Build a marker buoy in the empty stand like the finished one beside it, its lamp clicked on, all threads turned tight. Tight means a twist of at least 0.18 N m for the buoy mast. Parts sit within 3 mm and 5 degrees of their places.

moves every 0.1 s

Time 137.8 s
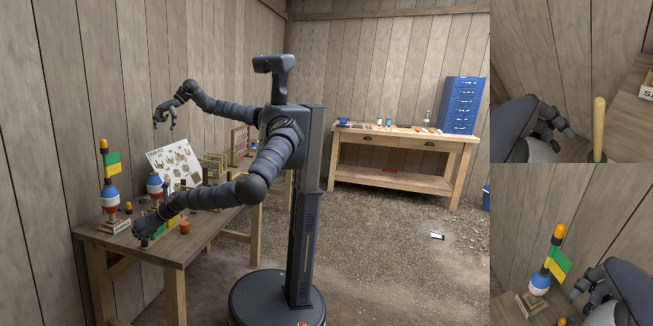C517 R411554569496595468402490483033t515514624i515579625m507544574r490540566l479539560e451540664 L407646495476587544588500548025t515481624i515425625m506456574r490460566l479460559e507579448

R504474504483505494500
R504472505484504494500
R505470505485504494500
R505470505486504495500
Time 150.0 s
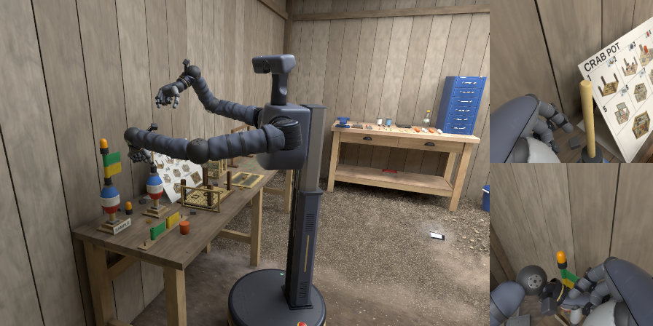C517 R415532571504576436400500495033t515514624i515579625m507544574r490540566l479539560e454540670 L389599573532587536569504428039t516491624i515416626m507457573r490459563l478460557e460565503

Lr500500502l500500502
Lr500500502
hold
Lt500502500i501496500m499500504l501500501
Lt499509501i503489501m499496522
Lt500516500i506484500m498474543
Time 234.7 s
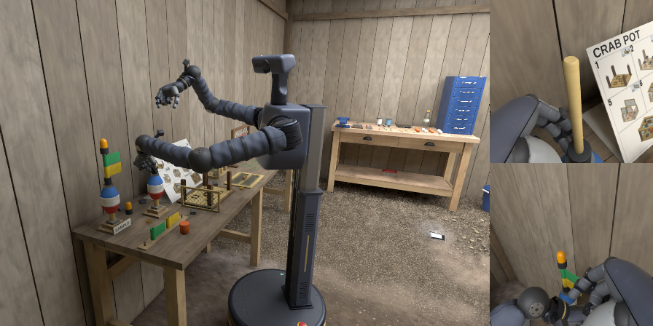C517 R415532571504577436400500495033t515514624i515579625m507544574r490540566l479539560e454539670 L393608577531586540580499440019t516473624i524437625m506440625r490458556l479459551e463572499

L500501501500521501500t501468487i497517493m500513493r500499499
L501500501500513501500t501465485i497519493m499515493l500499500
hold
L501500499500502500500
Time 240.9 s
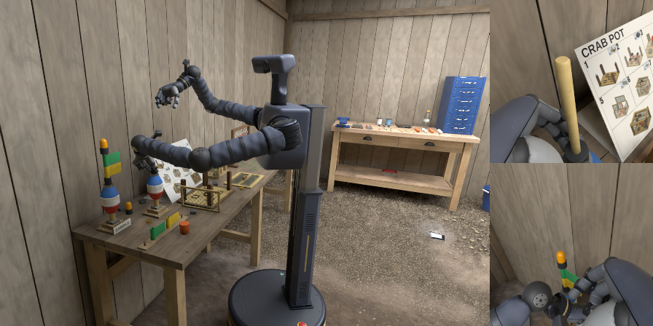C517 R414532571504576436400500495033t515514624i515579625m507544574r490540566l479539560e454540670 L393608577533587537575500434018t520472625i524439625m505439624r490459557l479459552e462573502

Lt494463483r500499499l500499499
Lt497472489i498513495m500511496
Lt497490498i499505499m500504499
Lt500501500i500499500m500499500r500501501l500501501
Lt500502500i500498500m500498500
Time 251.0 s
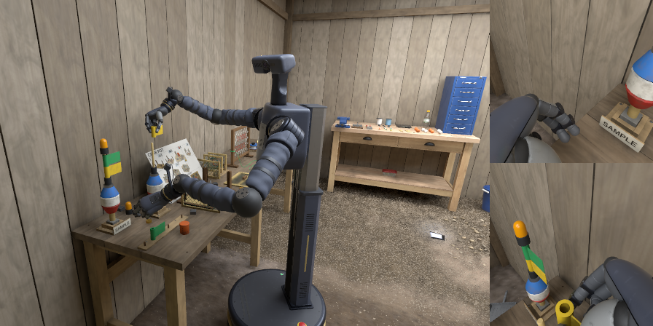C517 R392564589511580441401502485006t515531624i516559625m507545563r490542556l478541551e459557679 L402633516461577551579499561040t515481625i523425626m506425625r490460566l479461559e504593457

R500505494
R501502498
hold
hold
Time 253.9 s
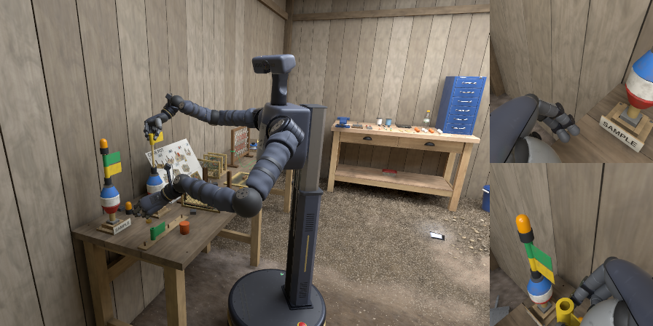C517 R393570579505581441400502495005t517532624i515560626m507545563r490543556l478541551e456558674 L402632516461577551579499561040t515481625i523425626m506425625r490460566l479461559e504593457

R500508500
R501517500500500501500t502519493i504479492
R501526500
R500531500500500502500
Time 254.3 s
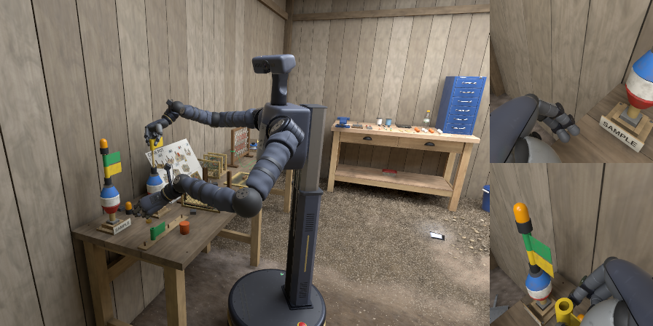C517 R393579579504581442400501494005t516532624i517560626m507545563r490543556l478541551e457561675 L402632516461577551579499561040t515481625i523425626m506425625r490460566l479461559e504593457

R500533500499500503500
R501533500499500503500
R501530500500500502500
R501526500500500502500
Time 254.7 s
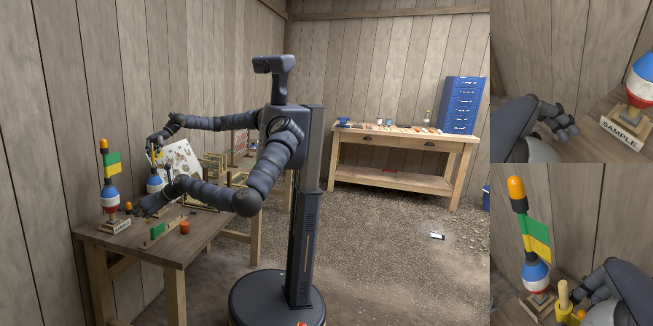C517 R393592579501581441400497494005t516532624i518560626m507545563r490543556l478541551e459568676 L402632517461577551579499561040t515481625i523425626m506425625r490460566l479461559e504593457

R500520500
R500515500
R500511500
R500507500500500501500
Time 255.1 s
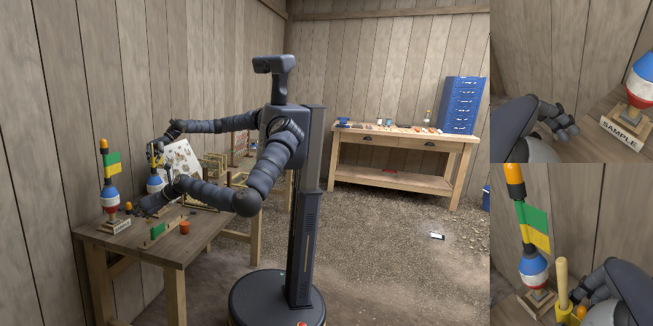C517 R393598579501580441400496494005t516532624i518560626m507545563r490543556l478541551e461572677 L402632516461577551579499561040t515481625i523425626m506425625r490460566l479461559e504593457

hold
hold
R500501500
hold
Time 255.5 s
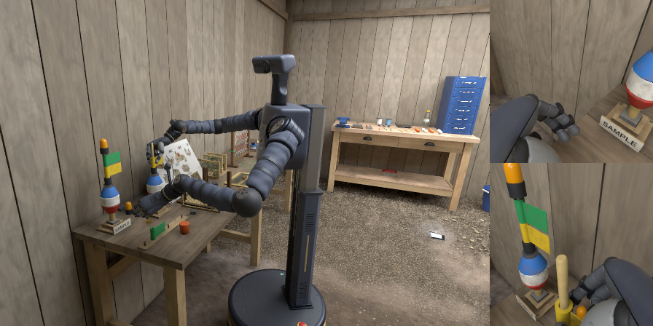C517 R393598579500580441400496494005t517533624i518560626m507545563r490543556l478541551e461572677 L402632516461577551579499561040t515481625i523425626m506425625r490460566l479461559e504593457

R500501500
R501499500500501499500
R501498501500503499500
R500497501499503500500
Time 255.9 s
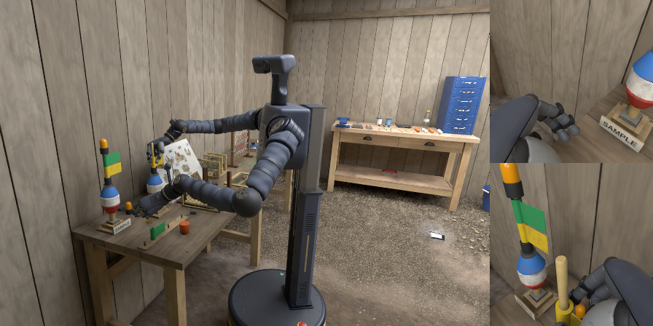C517 R393598579499580441400497497005t516533624i518560626m507545563r490543556l478541551e461572677 L402633516461577551579499561040t515481625i523425626m506425625r490460566l479461559e504593457

R501498500499503500500
R501501500
R500503500
hold
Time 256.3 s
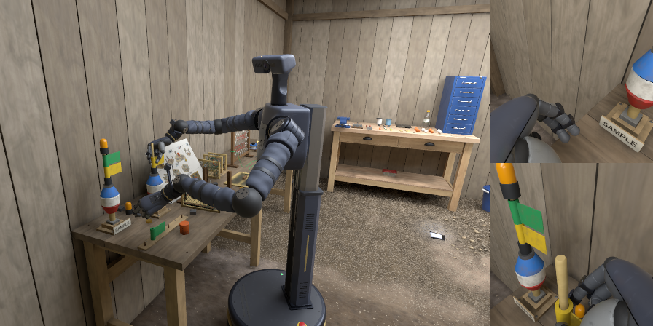C517 R394598579498580440400497499005t517533624i518560626m507545563r490543556l478541551e461572677 L402632516461577551579499561040t515481625i523425626m506425625r490460566l479461559e504593457

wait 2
Lt500504500i500496501m500504498
Lt500513501i498486502m499517488
Lt500524500i495476500m499530468
Lt500527498i493475497m500526458
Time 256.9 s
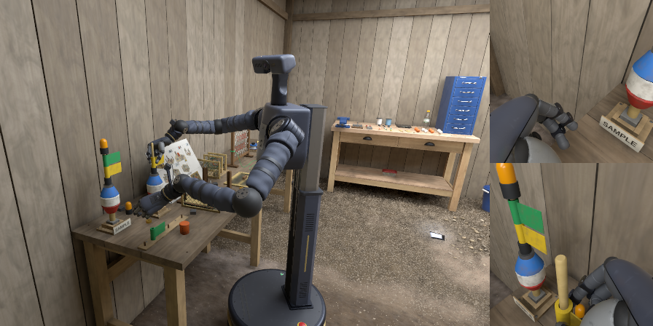C517 R394598579498580440400497499005t517533624i518560626m507545563r490543556l478541551e461572677 L402632516461577551579499561050t515492626i522411628m505443612r490460566l479461559e504593457

Lt500520497i494483496m501514463
Lm501502484
Lm500501494
Lm500500496
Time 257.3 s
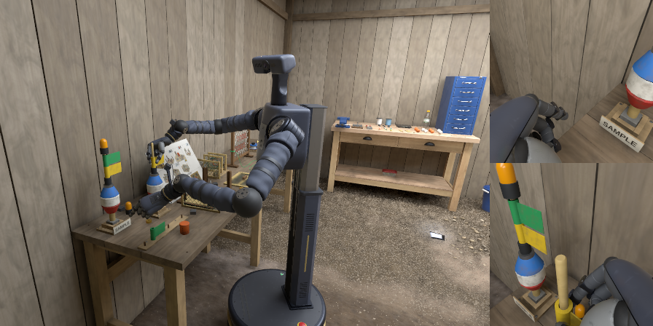C517 R394598579498580440400497499005t517533624i518560626m507545563r490543556l478541551e461572677 L402632516461577551579499561071t515512623i516394624m506456578r490460566l479461559e504593457

Rt502514496i501484494 L501500499t500491501i499504501m500500496
Rt501505499i500494498 L506503493499501500500t500483502i499511502
Rt500499500i500501500 L511508487499503500500t500484501i500513501
Rt500498500i501502500 L516512481499507500500t500488500i500514500
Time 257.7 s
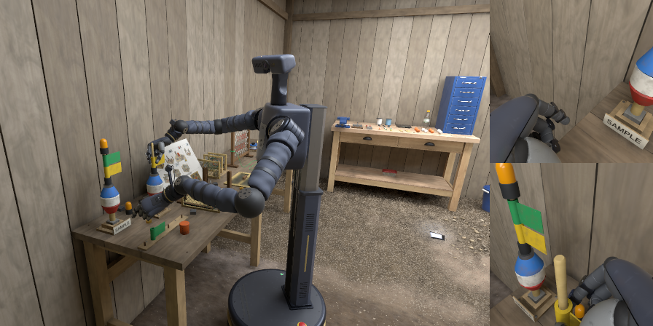C517 R393598579498580440400497499007t517531624i517561626m507545563r490543556l478541551e461572677 L405634514462577551580500560052t515498625i515404626m506456574r490460566l479461559e507593455

Rt499497500i500503500 L519515478499509499500t500489500i500511500
Rt500496500i500504500 L518516480499509499500t500486500i500513500
R500499501t499492500i499510500m500499505r500498504l500500503 L515517485499507499500t500486500i500513500
R500492506t499494500i499508499m500498507r500499503l500499503 L508516493499505499500t500490500i500512500
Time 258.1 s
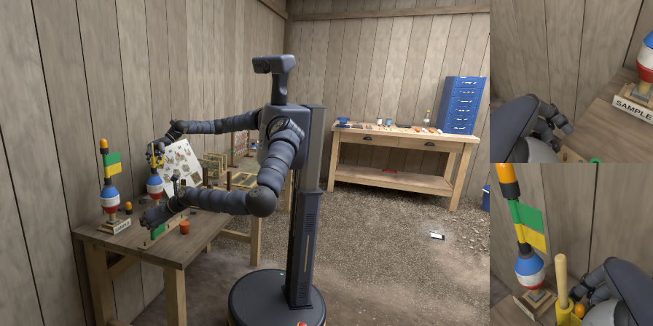C517 R394598579498580440400497499014t517527624i517566626m507545563r490542556l478541551e461572677 L412641506469578554587500549030t515483625i515420625m506456574r490460566l479461559e515588449

R501484512i498505499m500499508r500498507l501498506 L502514500t500498500i500504500
R501477518t499499500m499500506r500499504l500499503 L500509502500501500500t501487497i502515497m500500498r500499498l500499499
R501475523i499500500m499500505 Lt500501500i500501500m501500500r500500501l500500501
R499480532499499499500r500500502l500500502 Lt501487497i501515497m500500499r500500499l500500499
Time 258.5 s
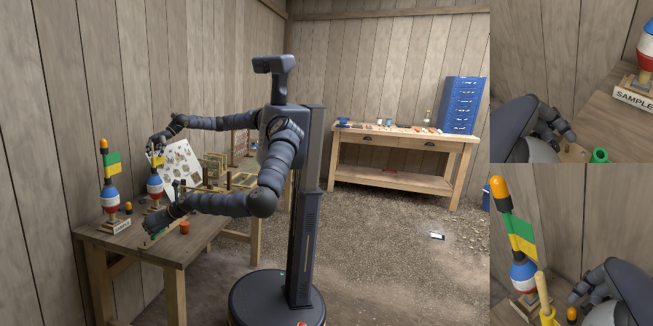C517 R394590586498580440400497499020t516523624i515571625m506544572r490540562l478540556e464568682 L413645506471579554588500547014t516473623i516433624m506457573r490460565l479461559e515589449

R495489541498499499500m500500502r500500502 Lt500504501i499496501m500500501r500500501l500500501
R492499546498498499500r500500502 Li499497501
R492507544497498498500r500500502l500500502
R492510539497498498500r500500502 Lt499503501
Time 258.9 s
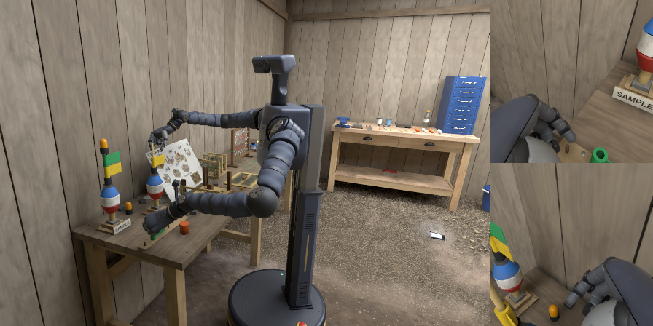C517 R391588604501578437400499497020t515523624i515572625m506543574r490540564l478540558e472565691 L413645506471579554588500547018t516476624i515429625m506457574r490460566l478461559e515589449

R493509533
R494508527499499499500l501500501
R496507522
R498505513
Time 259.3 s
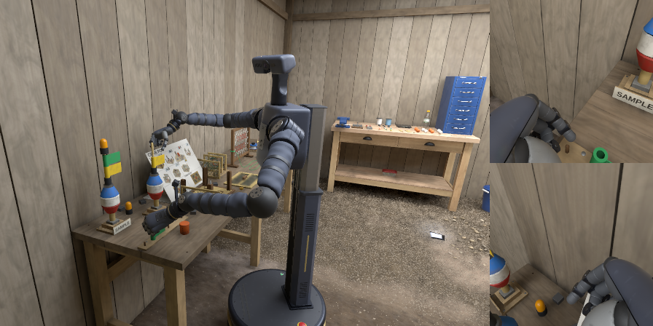C517 R388592616503577436400500495020t515523624i515572625m506543574r490540566l479540560e477566695 L413645506471579554588500547020t515477625i515429626m506457574r490460566l478461560e515589449

R499501504
hold
hold
L498507505
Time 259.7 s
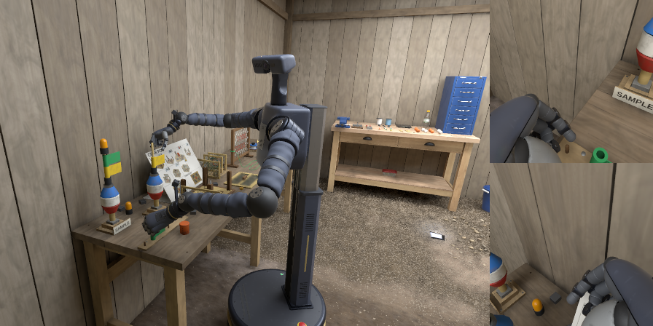C517 R388592617503577436400500495020t515523624i515572625m506543574r490540566l479540560e477566695 L413645506471579554588500547019t515477625i515429626m506457574r490460566l478461560e515589449

L496514510
L494518513e491512511
L493518512
L494516510
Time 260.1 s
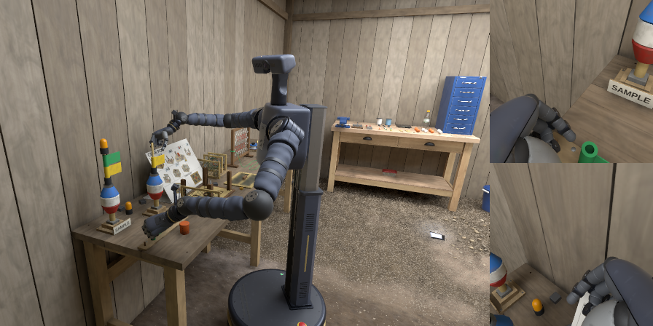C517 R388592618503577436400500495020t515523624i515572625m506543574r490540566l479540560e477566695 L411652510471579554588500547019t515477625i515429626m506457574r490460566l478461560e512594453

L497513508
L498509506
L498506504
hold
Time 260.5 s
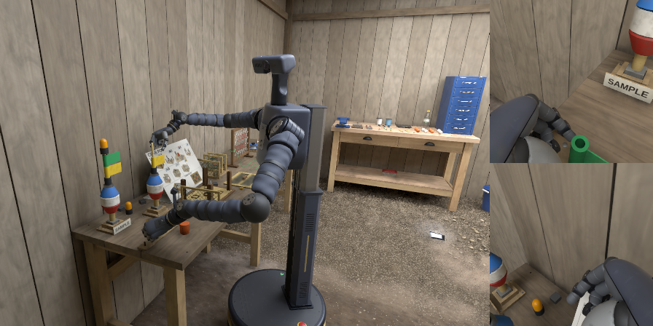C517 R388592617503577436400500495020t515523624i515572625m506543574r490540566l479540560e477566695 L409656513471579554588500547019t515477625i515429626m506457574r490460566l478461560e511598456

hold
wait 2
L500500500
Lt500493500i500505500
L500500501499500500500
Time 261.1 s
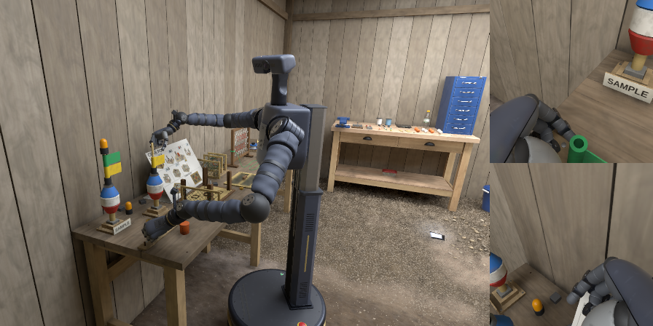C517 R388592617503577436400500495020t515523624i515572625m506543574r490540566l479540560e477566695 L409656513471579554588500547016t515475625i515431626m506457574r490460566l478461560e511598457

Lt500493500i500506500
L500499500500500500500t500494500i500506500
Lt500495500i500506500
Lt500495500i500506500
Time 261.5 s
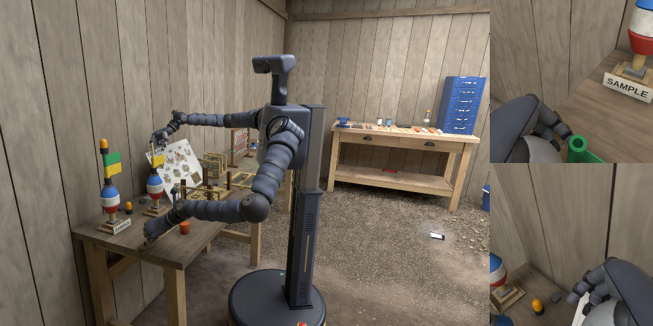C517 R388592617503577436400500495020t515523624i515572625m506543574r490540566l479540560e477566695 L409656514471579554588500547007t515469625i515436626m506457574r490460566l478461560e510598457

Lt501496499i501505499
Lt501488496i502512496m500500498r500500498l501500498
Lt502480492i503519492m500500497r500500497
Lt502478491i503521491l501500497
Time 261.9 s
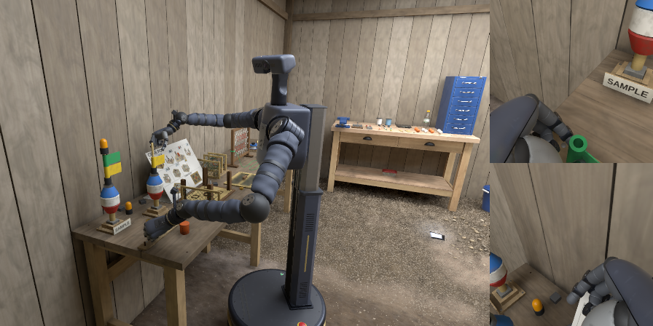C517 R388592617503577436400500495020t515523624i515572625m506543574r490540566l479540560e477566695 L409656513471579554588500547004t515467624i515438625m506456572r490460564l479461558e510598457

L500497500t503478492i504521492m500500497r500500497l501500497
L500491500m500500497r500500497
L500483501m500500497l500500498
L500476502t503482494i502518494m500500497r500500497l500500498
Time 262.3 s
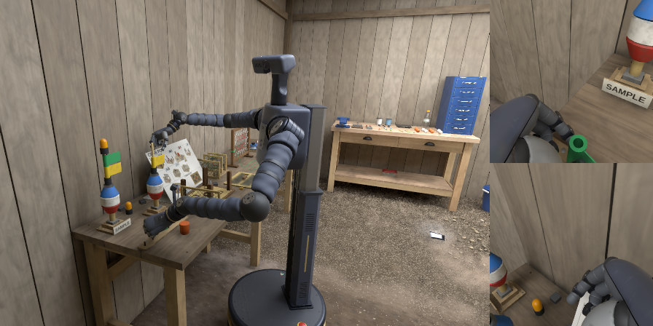C517 R388592617503577436400500495020t515523624i515572625m506543574r490540566l479540560e477566695 L409651514471579554588500547004t514466624i517438625m506456569r490460561l479461555e510596456

L500470506t502488497i500512496m500500497l500500498
L499465511t502491498i500510497m500500497r500500497l500499498e492486495
L498460517501500500500m500500497l500499498
L496456522t503490497m500500497r499499498
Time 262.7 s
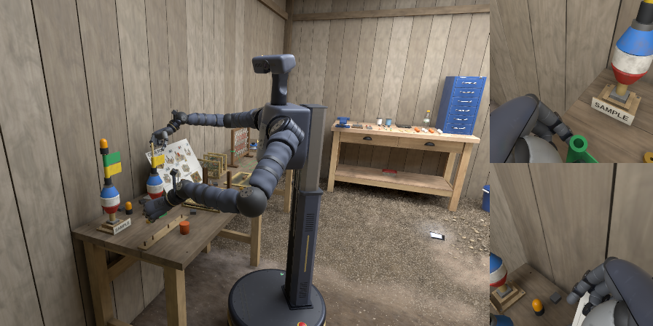C517 R388592617503577436400500495020t515523624i515572625m506543574r490540566l479540560e477566695 L408635519471579554588500548005t515467625i515438626m507456565r491460558l479460552e508591454

L496454526l500499499
L496453527
L496454527t502488497i502511497m500499499r500499499l500499499e476488509
L496454527501500499500t501489497i501510497l500499499e474486510
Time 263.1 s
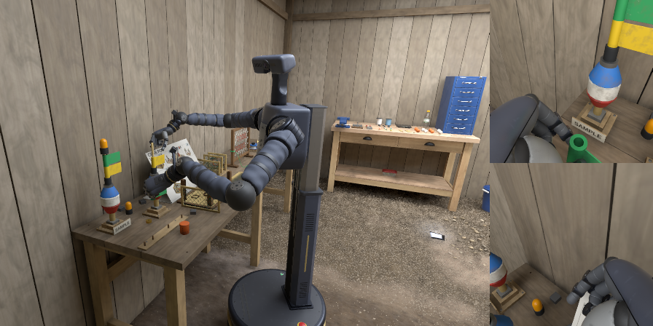C517 R388592617503577436400500495020t515523624i515572625m506543574r490540566l479540560e477566695 L406615530471579554588500548005t516467624i516438626m507456563r490459557l478459551e499588456

L496454528r500499499e473487513
L496454528t501490497r500498499e472487516
L495454528501500500500e472485517
L495454528
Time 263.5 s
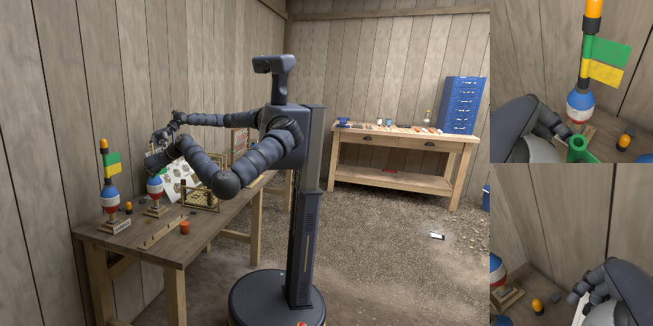C517 R388592617503577436400500495020t515523624i515572625m506543574r490540566l479540560e477566695 L404596542471578556588498548005t515467624i515438626m507455563r490457556l478458551e487582463

L496454528501501500500
L496455528
L495457528
L495460527501500500500e476477525
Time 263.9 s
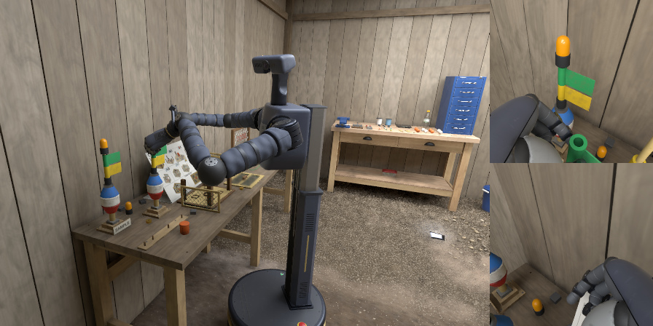C517 R388592617503577436400500495020t515523624i515572625m506543574r490540566l479540560e477566695 L402577555472578557588498547005t515467624i515438626m507455563r490457556l478458551e475574473

L496465525e480477522
L496470522
L496476521
L495483519
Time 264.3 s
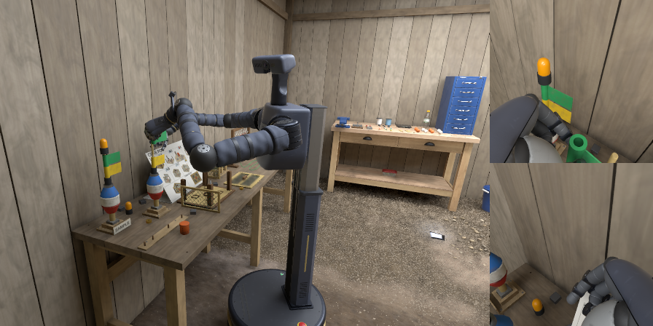C517 R388592617503577436400500495020t515523624i515572625m506543574r490540566l479540560e477566695 L400565564472577557588498547005t515467624i515438626m507455563r490457556l478458551e467565482

L495492517
L495501512
L497504507
L499503502
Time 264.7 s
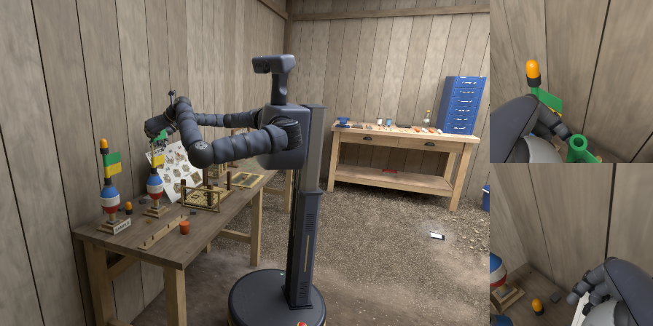C517 R388592618503577436400500495020t515523624i515572625m506543574r490540566l479540560e477566695 L398565569472577557588498547005t515467624i515438626m507455563r490457556l478458551e465564487

hold
hold
L500500500
L499501503500499500500
L497502508500497501500
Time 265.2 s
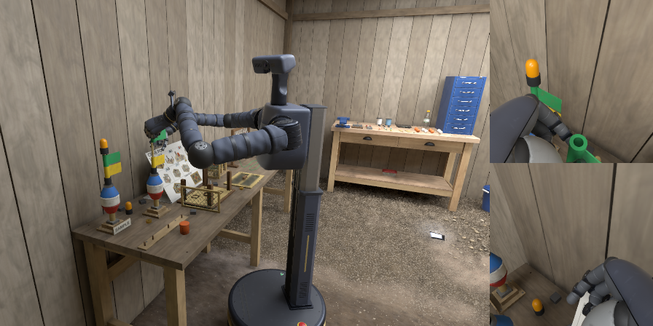C517 R388592617503577436400500495020t515523624i515572625m506543574r490540566l479540560e477566695 L398565569471577557588498548005t515467624i515438626m507455563r490457556l478458551e465564488

L495503513501494502500
L494504516501491503500
L494504515501491503500
L496503511500494502500
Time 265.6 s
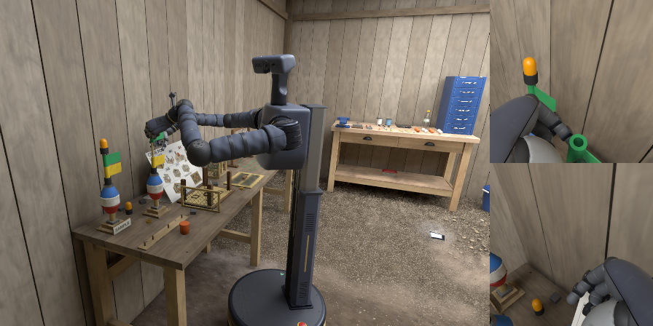C517 R388592618503577436400500495020t515523624i515572625m506543574r490540566l479540560e477566695 L395567576462575554582500557005t515467624i515438626m507455563r490457556l478458551e462565495

L497502507500496501500
L498501504
L499500502
hold
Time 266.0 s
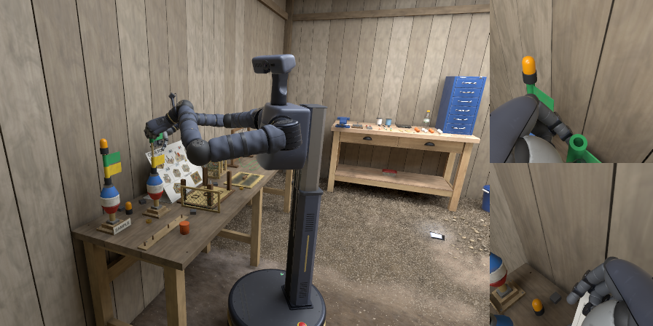C517 R388592617503577436400500495020t515523624i515572625m506543574r490540566l479540560e477566695 L394567577460575553580501559005t515467624i515438626m507455563r490457556l478458551e462565498

hold
hold
L500501500
hold
L500502499
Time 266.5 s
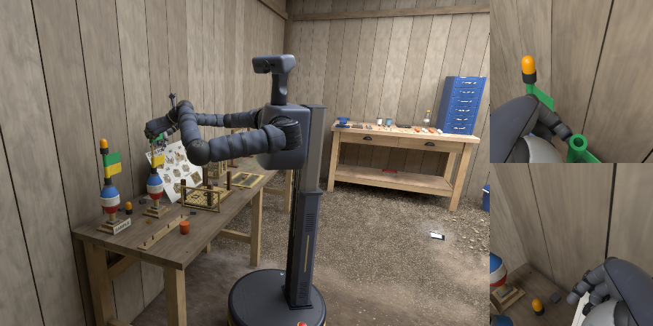C517 R388592617503577436400500495020t515523624i515572625m506543574r490540566l479540560e477566695 L394568577460575553580501559005t515467624i515438626m507455563r490457556l478458551e462565498

L501503499
L501504500e500499499
L500505500
L500504500
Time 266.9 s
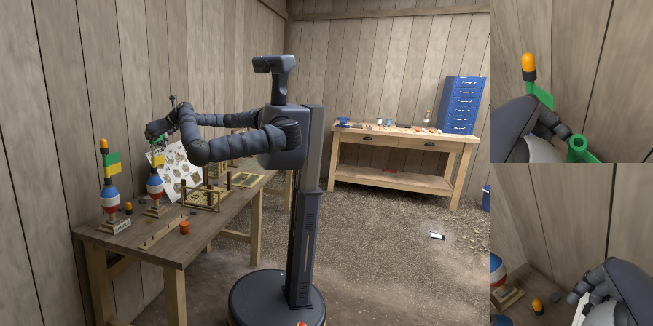C517 R388592617503577436400500495020t515523624i515572625m506543574r490540566l479540560e477566695 L394570577460575553580501559005t515467624i515438626m507455563r490457556l478458551e462565498

L500504500
hold
hold
hold
L501509499
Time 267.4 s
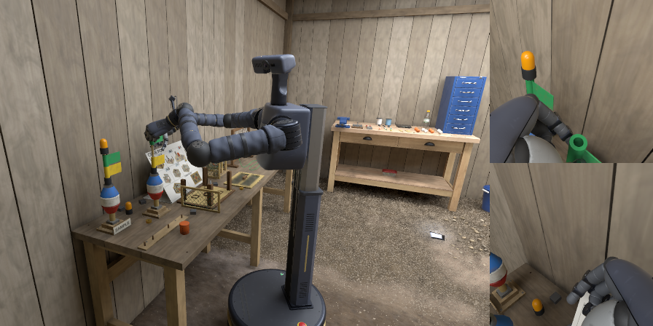C517 R388592617503577436400500495020t515523624i515572625m506543574r490540566l479540560e477566695 L394570577460575553580501559005t515467624i515438626m507455563r490457556l478458551e462566497

L501519499
L500525500
L500525500
L500523500e504511496
